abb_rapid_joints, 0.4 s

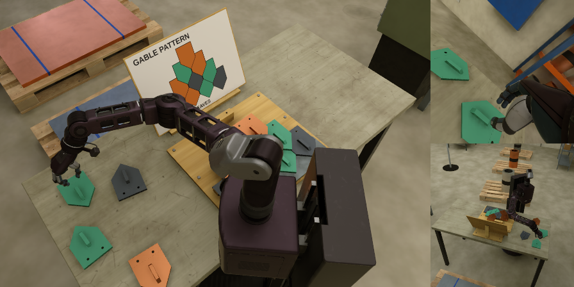R joints 72 45 -67 74 89 -61 -22, 607 -198 95, 0 1 -100, 71 70 0, 25, tips 13 20 104, 20 58 105, 5 58 105, -8 34 56, -18 33 50. Torso joints 626. Base. Camera 92 319 1055, 7 -58 -81, -100 -9 -2
MoveAbsJ [72.1,45.2,-67.3,73.9,88.7,-60.9,-22.1], vmax, fine, tool0;
g_MoveTo 24.9;
Set_thumb [12.7,20.4,104.1];
Set_index [19.8,57.8,105.0];
Set_middle [5.5,58.2,105.3];
Set_ring [-8.1,34.0,55.7];
Set_little [-18.0,32.9,50.1];
Set_torso [625.8];
Set_base [0.0,0.0,0.0];

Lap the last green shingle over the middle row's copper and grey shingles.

MoveAbsJ [70.2,41.7,-67.2,67.7,88.2,-58.5,-26.2], vmax, fine, tool0;
Set_thumb [12.9,21.1,104.1];
Set_middle [5.5,57.8,105.3];
Set_little [-17.8,32.9,50.2];
Set_base [0.0,-0.1,0.0];
